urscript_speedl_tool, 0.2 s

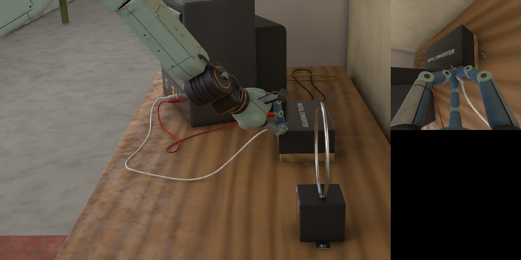R 166 469 1252, 64 56 53, -43 83 -36, 4, tips 0 -7 143, 11 3 145, -11 3 145. Base. Camera 569, -2 35 94, 100 6 0

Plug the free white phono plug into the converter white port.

speedl(in_tool([0.004, 0.017, 0.015, 0.03, -0.01, 0.02]), a=5)
rq_move(255)
set_thumb([0.000, 0.000, 0.000])
set_index([0.000, 0.000, 0.000])
set_middle([0.000, 0.000, 0.000])
set_base([0.000, 0.000, 0.00])
